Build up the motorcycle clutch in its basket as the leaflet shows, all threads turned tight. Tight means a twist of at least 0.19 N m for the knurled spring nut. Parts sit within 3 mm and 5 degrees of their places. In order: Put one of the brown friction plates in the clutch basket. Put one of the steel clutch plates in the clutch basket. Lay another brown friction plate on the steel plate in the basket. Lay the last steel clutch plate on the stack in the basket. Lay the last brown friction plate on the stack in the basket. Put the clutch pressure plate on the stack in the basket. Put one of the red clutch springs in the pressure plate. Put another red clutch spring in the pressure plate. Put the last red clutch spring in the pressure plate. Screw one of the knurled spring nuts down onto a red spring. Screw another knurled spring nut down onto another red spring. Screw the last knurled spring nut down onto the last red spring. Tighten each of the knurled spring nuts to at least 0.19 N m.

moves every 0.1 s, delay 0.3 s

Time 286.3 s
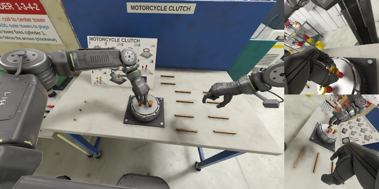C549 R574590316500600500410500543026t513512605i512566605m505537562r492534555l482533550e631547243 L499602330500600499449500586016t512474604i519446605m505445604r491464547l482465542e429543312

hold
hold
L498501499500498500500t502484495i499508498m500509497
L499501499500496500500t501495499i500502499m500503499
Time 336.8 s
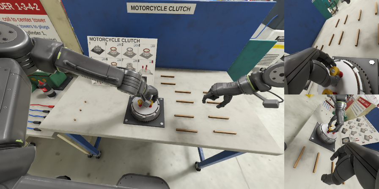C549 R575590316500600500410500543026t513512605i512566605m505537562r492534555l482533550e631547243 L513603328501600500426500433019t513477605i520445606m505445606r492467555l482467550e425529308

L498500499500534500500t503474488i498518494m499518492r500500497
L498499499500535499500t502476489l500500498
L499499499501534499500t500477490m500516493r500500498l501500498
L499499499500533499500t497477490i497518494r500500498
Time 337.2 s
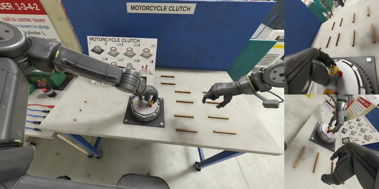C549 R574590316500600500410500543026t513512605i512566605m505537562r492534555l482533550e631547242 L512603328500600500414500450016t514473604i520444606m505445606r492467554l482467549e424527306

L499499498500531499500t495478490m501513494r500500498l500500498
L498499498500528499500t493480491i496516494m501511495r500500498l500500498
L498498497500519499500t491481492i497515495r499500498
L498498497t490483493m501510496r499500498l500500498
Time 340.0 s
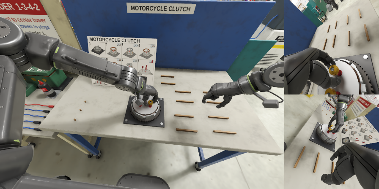C549 R575590316500600500410500543026t513512605i512566605m505537562r492534555l482533550e631547243 L512603328500600499420499439030t513482605i520439605m505439605r492467555l482467550e425527307

L467507502e473503488
L480518501
L492518500
L498510500
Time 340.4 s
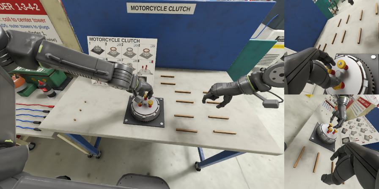C549 R575590316500600500410499543026t513512605i512566605m505537562r492534555l482533550e631547243 L502598330500600500426500433030t513482605i520439605m505439605r492467555l482467550e415525301

hold
hold
hold
L501499498t500498500i500502500m500503500
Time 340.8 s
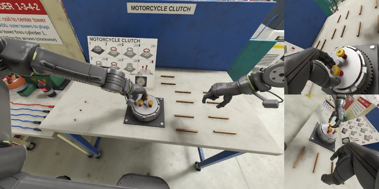C549 R575590316500600500410500543026t513512605i512566605m505537562r492534555l482533550e631547243 L499603330500600500426500433030t513482605i520439605m505439605r492467555l482467550e414528302

L502499498t500495500i500505500m500505500
Li500505500m500505500
L500499498t500495500i500505500m500505500
L498499498t500496500i500505500m500506500
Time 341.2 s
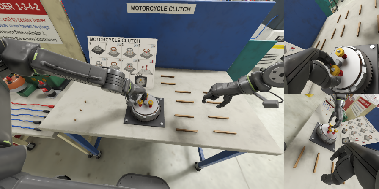C549 R575590316500600500410500543026t513512605i512566605m505537562r492534555l482533550e631547243 L499603330500600500426500433028t513481605i520440605m505441605r492467555l482467550e414528302

L498499497500502500500t500496500i500501500m500500499
L498500497499514500500t500495499i499504499m500504498e496501498
L498500498499527500500t501484494i498510496m500510495r500499498l500500498e491509498
L498499500500534500500t502475489i498516494m500517493r500500497e489515499
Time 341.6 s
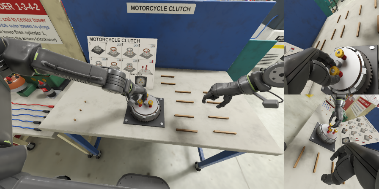C549 R575590316500600500410500543026t513512605i512566605m505537562r492534555l482533550e631547243 L500603330500600500426500433019t513476605i520444606m505444606r492467555l482467550e414528302

L498499500500535499500t502474488i498517494m500517492l501500498
L498499499500534499500t502474488i497517494m499517493r500500498l501499498
L499499498500533499500t500474488i497518494m499516493r500500498
L499499498500531499500t497475488r500500498l500500498
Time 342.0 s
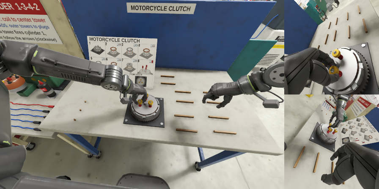C549 R575590316500600500410500543026t513512605i512566605m505537562r492534555l482533550e631547242 L499603329499600499409499459015t515473604i521445605m505445605r492466553l482467548e411531301

L499498498500528499500m501512494r500500498l500500498
L498498497500519499500t494477490i497517494m501511495r500500498
Lt492479491r500500498l500500498
Lt491480491i497515494m501510495r500499498
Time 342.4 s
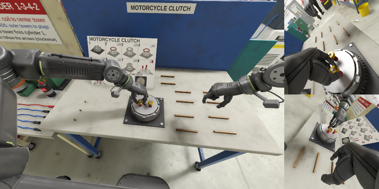C549 R575590316500600500410500543026t513512605i512566605m505537562r492534555l482533550e631547242 L499603330499600500400499498013t520472603i521445606m503448605r492466551l482467546e411540303

Lt490481492i497515495l500499498
Lt489482492i498514495
Lt496488496i498510497m501508497
Lt498495499i500504499m501503499l500501501
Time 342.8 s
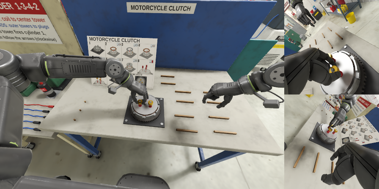C549 R575590316500600500410500543026t513512605i512566605m505537562r492534555l482533550e631547242 L499603330500600500400500509013t519472603i521445605m503447605r492466548l482467544e411542304

Lt501500500i500499500m500501500l500501501
L498499498t501501500i500499500m500499500
Lt500501500i500498500m500498500
Lt500502500i500498500m500498500
Lt499506500i500495499m501495499r500500501l500500501
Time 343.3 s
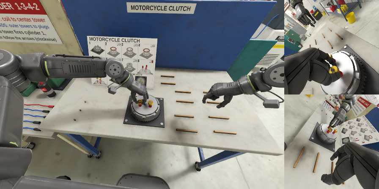C549 R575590316500600500410500543026t513512605i512566605m505537562r492534555l482533550e631547242 L499603330500600500400500510016t519473604i521443606m503446605r492465548l482467544e411542304

Lt496507500i499497499m501495499r500500503l500501503
Lt495506500i499498500m502495499r500501503
Lt495504500m502498500r500501505
L500499499500498500500m502500500l501500501
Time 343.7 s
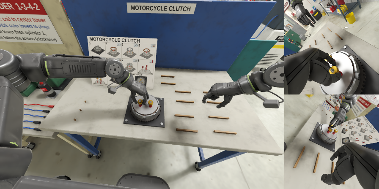C549 R575590316500600500410500543026t513512605i512566605m505537562r492534555l482533550e631547243 L499603330500600500400500510024t519477604i521440605m503442605r492465549l482467544e411542304

L500500499500485500500t498501501r499500503l501500501e499486497
L499500499500470501500l501500501
L499499499500460500500r500500501l500500501
L499499498500457500500r500500501l500500502e502473494
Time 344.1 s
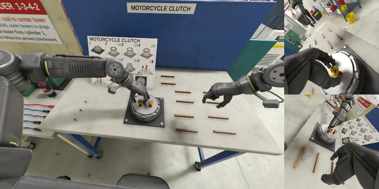C549 R575590316500600500410500543026t513512605i512566605m505537562r492534555l482533550e631547243 L499603330500600500400500508030t514482604i520439605m505439605r492467554l482467547e411541304

L500499497500456500500
L501497500500458499500
L504487506501471499500
L508479512501485499500
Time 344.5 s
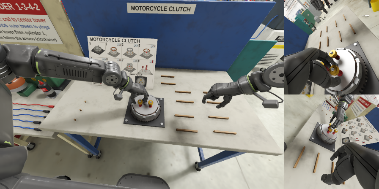C548 R575590316500600500410500543026t513512605i512566605m505537562r492534555l482533550e631547243 L499603330499600499408499460031t513482605i520439605m506439605r492466555l482468549e411531302

L516482521
L521493529
L518508524
L510519514
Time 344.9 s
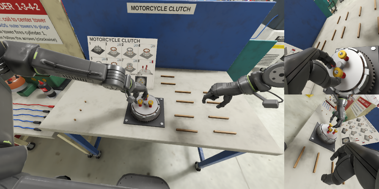C549 R575590316500600500410500543026t513512605i512566605m505537562r492534555l482533550e631547243 L501599333500600499426499433030t513482605i520439605m506439605r492466555l482468549e415529303

L502517504
hold
hold
hold
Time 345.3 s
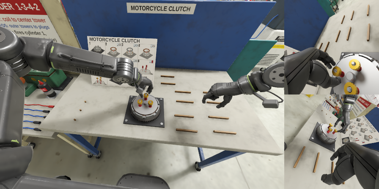C549 R575590316500600500410500543026t513512605i512566605m505537562r492534555l482533550e631547243 L507602340499600499426499433030t513482605i520439605m506439605r492466555l482468549e421532307

hold
L501500499t499496500i500503500m500502501
L502500498t499494500i500506500m500508501
Lt500494500m500510500
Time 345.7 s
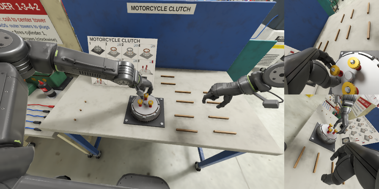C549 R575590316500600500410500543026t513512605i512566605m505537562r492534555l482533550e631547243 L507603340500600500426500433030t513482605i520439605m506439605r492466555l482468549e421532307

Lt500494500i500506500m500506500
L498499498t500495500i500506500m500501499
L498499497500502500500t501488496i499506498m499507497r500500499
L498500498500513500500t502480492i498509496m499512494r500500497l500500498e500497499
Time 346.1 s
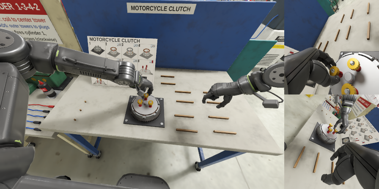C549 R575590316500600500410500543026t513512605i512566605m505537562r492534555l482533550e631547243 L507603340500600500426500433020t512477605i520444606m506445606r492466555l482468549e422532307

L498500498500525500500t502483493m499512495l501500498
L498499499500532499500t502483493i498510496m500512495
L498499499500534499500t501476490i498515495m500515494r500500498l501499498
L499499499500533499500t500473488i498517494m500517493r500500498
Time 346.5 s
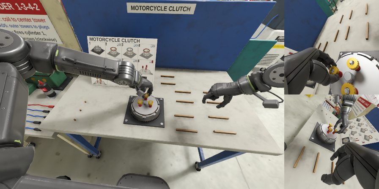C549 R575590316500600500410500543026t513512605i512566605m505537562r492534555l482533550e631547243 L507604340499600499420499440016t513473604i520445605m505445605r492466554l482468549e421532307

L499499499500531499500t498473487i498517494r500500498l500500498
L498499499500529499500t496473487r500500498l500500498
L498499499500526499500t494474488i498515495m501514493r500500498
L499498499500517499500t492476489r500500498l500499498
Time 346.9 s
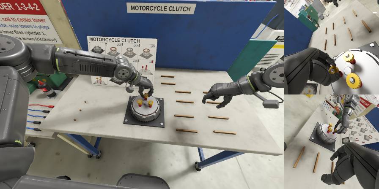C549 R575590316500600500410500543026t513512605i512566605m505537562r492534555l482533550e631547242 L507604340499600500403499476014t518472604i520446605m503447605r492466551l483467546e419539308

Lt490478490m502513494r500499498
L499498499500503500500t488479491i497512496m502512495
Lt487481491m502511495l500499499
Lt487482492i497511496m502511495r500499499
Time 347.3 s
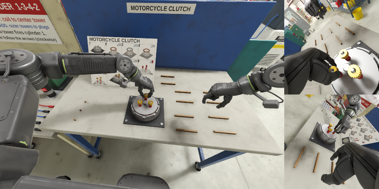C549 R575590316500600500410500543026t513512605i512566605m505537562r492534555l482533550e631547242 L507604340500600499400500504011t521471603i521447605m502448605r492467549l482466544e419545309

Lt495487495i498508497m501508496
Lt499495499i500503499m501503499
Lt503499500i501500500m499500500r500501501l500501501
Lt502500500i500499500m500499500
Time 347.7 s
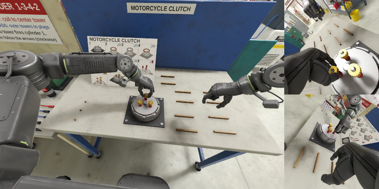C549 R575590316500600500410500543026t513512605i512566605m505537562r492534555l482533550e631547242 L507603340500600499400500505015t516473604i521445605m503447605r492465547l482465543e420545309

L499499498500500500500t501501500i500498500m500498500
Lt500501500i500498500m500498500
Lt499506500i500495500m500495500r500500501
Lt497507500i499496500m501494499r500500503l500500501
Lt496506500i499498500m502495499r500501503l501501504
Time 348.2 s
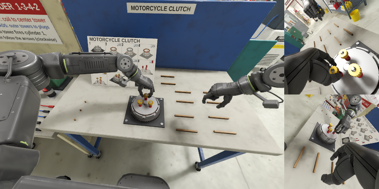C549 R575590316500600500410500543026t513512605i512566605m505537562r492534555l482533550e631547243 L507603340500600499400500505019t518475604i521443605m503444606r492466548l482466544e420545309

Lt496503500m502498500r500501503
L499500499500497500500r500499503
L499500499500481500500m501501500r500499503e496484496
L498500500501463501500t499500500r500499503l500500502
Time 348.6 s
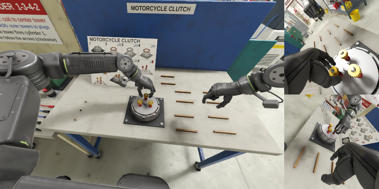C549 R575590316500600500410500543026t513512605i512566605m505537562r492534555l482533550e631547243 L507603340500600499400500505030t515481604i521439605m504438605r492467551l482467546e420545309

L498499499501453500500
L499498497500451500500e508466495
L501496496500456499500l500500501e503490499
L503487494500470498500
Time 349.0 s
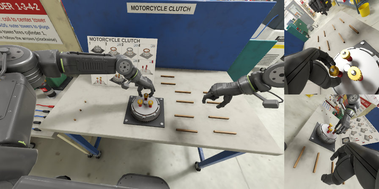C549 R575590316500600500410500543026t513512605i512566605m505537562r492534555l482533550e631547243 L507604341499600500403499476030t513482604i520440605m505439605r492466555l482467549e420535307

L506479488501485498500
L510483474
L514494465
L511509471
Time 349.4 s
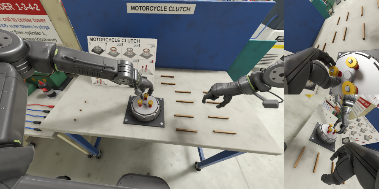C549 R575590316500600500410500543026t513512605i512566605m505537562r492534555l482533550e631547243 L507601339500600499425500434030t513482604i520440605m505439605r492466555l482467550e420531307

L506519484
L501516494
hold
L499502499
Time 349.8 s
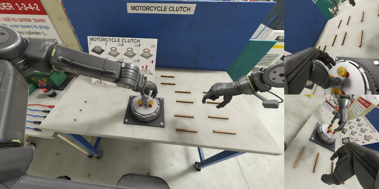C548 R575590316500600500410500543026t513512605i512566605m505537562r492534555l482533550e631547243 L512600329500600500426500433030t513482604i520440605m505439605r492466555l482467550e423532308

hold
hold
L500499499t500497500i499503500m500503500
Lt500491500i499505500m500509500
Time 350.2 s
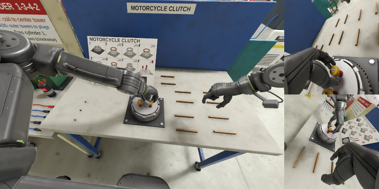C549 R575590316500600500410500543026t513512605i512566605m505537562r492534555l482533550e631547243 L512603328500600500426500433030t513482604i520440605m505439605r492466555l482467550e424534309

L500498498t500495500m500510500
L499499498t500496500i500505500m500505500
Lt500501500i500505500m500499500
L498499497500502500500t500493498i500503499m500505498
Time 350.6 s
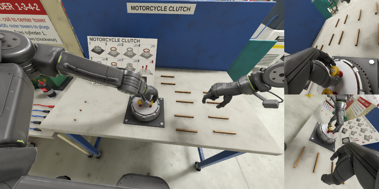C549 R575590316500600500410500543026t513512605i512566605m505537562r492534555l482533550e631547243 L513603328500600500426500433020t513477605i520443605m505445606r492466555l482467550e424534309

L498499497500513500500t502481494i499508497m499511495r500500498l500500498
L497500498500525500500t503471488i498515495m499517493e496492496
L497500499500532500500t503471487i498517494m499518492r500500497l501500498
L498499500500533500500m500518492l501499498
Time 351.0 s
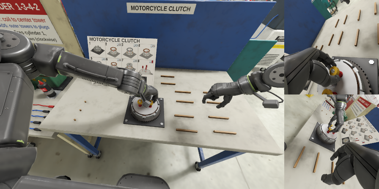C549 R575590316500600500410500543026t513512605i512566605m505537562r492534555l482533550e631547243 L512603328500600500423500437018t513475604i520444605m505444606r492466555l482467550e423533308

L499499499500532499500t501474488r499500498
L499499499500531499500t499475488r499500498l500500498
L499499498500529499500t497476489m500515493r500500498l500500498
L499499497500526499500t494477490i497516494m500513494r500500498
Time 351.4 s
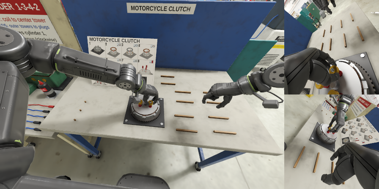C549 R575590316500600500410500543026t513512605i512566605m505537562r492534555l482533550e631547242 L512603328499600500404499471014t517472604i521445605m504447605r492466552l483467547e422532307

L498499497500518499500t492479491i497515495m500511495r500500498l500500498
Lt490480492m501509496r500500498
Lt489481492i497514495r500499498l500499498
Lt488482492
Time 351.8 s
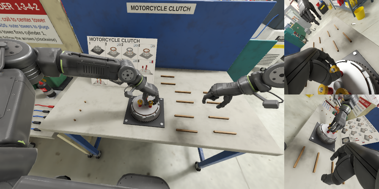C549 R575590316500600500410500543026t513512605i512566605m505537562r492534555l482533550e631547242 L512603329500600500400500502013t521472603i521445605m504449605r492466550l482467545e421540308

Lt487482493
Lt494487496i499511497m501507497
Lt497495499i500504499m500503499
Lt501500500i500499500m500499500
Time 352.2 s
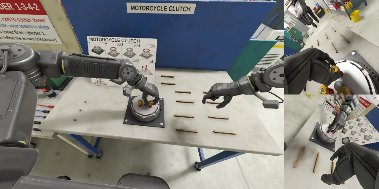C549 R574590316500600500410500543026t513512605i512566605m505537562r492534555l482533550e631547242 L512603329501600500400501504014t520472604i520444605m504448605r492465548l482466543e420541309

Lt501501500m500499500
Lt500502500i499498500m500498500
L499499497t500503500m500498500
Lt498506500i500495500m501493500r500500501l500500501
Lt496506500m502493499r500501504l500501503
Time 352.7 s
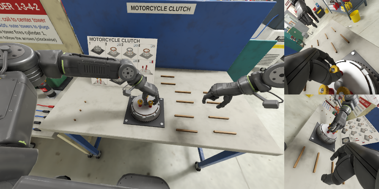C549 R575590316500600500410500543026t513512605i512566605m505537562r492534555l482533550e631547242 L512603329501600500400501504018t521474604i520441606m503446605r492465548l482466543e421541309

Lt494505500i500498499m502494499r500501503
Lt494503501i500502500m501498500r500501505l500501505
L499500500500497500500r500500504
L499500499500483501500t498501500m500501500
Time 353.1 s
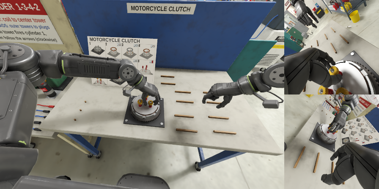C549 R575590316500600500410500543026t513512605i512566605m505537562r492534555l482533550e631547243 L512603329500600500400500505029t517480604i520437606m504439605r492466551l482467545e421541309

L499499499500467501500r500500502
L499499497500457500500l501500501e507470495
L499499497500452499500t499500500e503493499
L499497498500452499500
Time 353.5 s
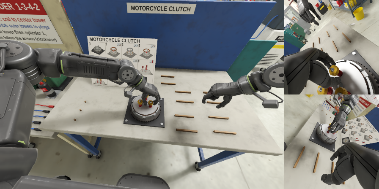C549 R575590316500600500410500543026t513512605i512566605m505537562r492534555l482533550e631547243 L512604329499600500401499486030t513482604i520439606m505439605r492466555l482467549e421535308

L494487502501466498500
L487478503502483499500
L472482503
L462492502i500501499
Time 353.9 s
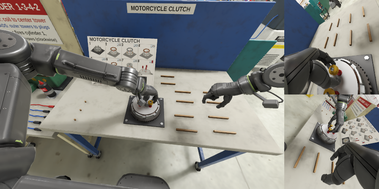C549 R575590316500600500410500543026t513512605i512566605m505537562r492534555l482533550e631547243 L511602328500600499423499436030t513482604i520439606m505439605r492466555l482467550e422533308

L468508502
L481519501
L493518500
hold
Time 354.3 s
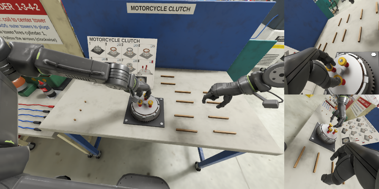C548 R575590316500600500410500543026t513512605i512566605m505537562r492534555l482533550e631547243 L501599330500600501426501433030t513482604i520440605m505439605r492466555l482467550e412533303

hold
hold
hold
L500499499t500497500i500502500m501502500
